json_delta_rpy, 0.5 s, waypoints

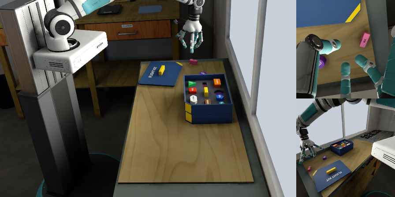R 498 525 946, -13 -6 -99, 78 61 -14, 37, tips 0 -27 147, 113 -37 129, 16 22 147, -15 21 146, -113 -36 129. Base. Camera 1029 -1208 1708, -37 78 -52, 92 38 -8

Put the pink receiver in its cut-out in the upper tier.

{"arm": {"position": {"x": 1.2, "y": 49.2, "z": -50.0}, "rotation": {"roll": 2.7, "pitch": -6.5, "yaw": 33.4}, "thumb": {"thumb_x": 0.0, "thumb_y": -0.2, "thumb_z": 0.1}, "index": {"index_x": 0.9, "index_y": 0.4, "index_z": -1.0}, "middle": {"middle_x": 0.0, "middle_y": 0.2, "middle_z": 0.0}, "ring": {"ring_x": 0.0, "ring_y": 0.1, "ring_z": 0.0}, "little": {"little_x": 0.9, "little_y": 0.2, "little_z": 0.0}}, "base": {"forward": -0.2, "left": 0.0, "turn_left": 0.0}}
